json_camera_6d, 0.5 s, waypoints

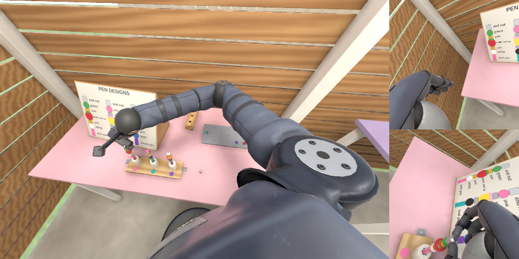R -283 70 537, -1 62 79, -89 -37 28, 2, tips 18 34 106, 19 57 108, 7 45 63, -10 43 56, -22 42 51. L -514 71 177, 0 62 79, 56 65 -51, 96, tips 15 12 123, 21 -106 124, 4 -106 125, -13 -107 122, -28 -104 102. Base. Head -34 52. Camera 625, 0 -62 -79
{"right": {"position": [-0.283, 0.070, 0.537], "rotation": [-0.461, 0.696, -0.551, -0.887, -0.366, 0.281], "gripper": 0.002, "thumb": [0.018, 0.034, 0.106], "index": [0.019, 0.057, 0.108], "middle": [0.007, 0.045, 0.063], "ring": [-0.010, 0.043, 0.056], "little": [-0.022, 0.042, 0.051]}, "left": {"position": [-0.514, 0.071, 0.177], "rotation": [0.828, -0.442, 0.346, 0.561, 0.650, -0.513], "gripper": 0.096, "thumb": [0.015, 0.012, 0.123], "index": [0.021, -0.106, 0.124], "middle": [0.004, -0.106, 0.125], "ring": [-0.013, -0.107, 0.122], "little": [-0.028, -0.104, 0.102]}, "base": [0.000, 0.000, 0.000], "head": [-0.595, 0.904]}

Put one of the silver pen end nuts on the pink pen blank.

{"right": {"position": [-0.281, 0.072, 0.536], "rotation": [-0.957, 0.227, -0.178, -0.289, -0.754, 0.591], "gripper": 0.000, "thumb": [0.019, 0.042, 0.102], "index": [0.021, 0.047, 0.102], "middle": [0.007, 0.044, 0.063], "ring": [-0.010, 0.043, 0.056], "little": [-0.021, 0.042, 0.051]}, "left": {"position": [-0.514, 0.072, 0.177], "rotation": [0.828, -0.442, 0.346, 0.561, 0.650, -0.513], "gripper": 0.096, "thumb": [0.015, 0.012, 0.123], "index": [0.021, -0.106, 0.124], "middle": [0.004, -0.106, 0.125], "ring": [-0.013, -0.107, 0.122], "little": [-0.028, -0.104, 0.102]}, "base": [0.000, 0.000, 0.000], "head": [-0.595, 0.904]}
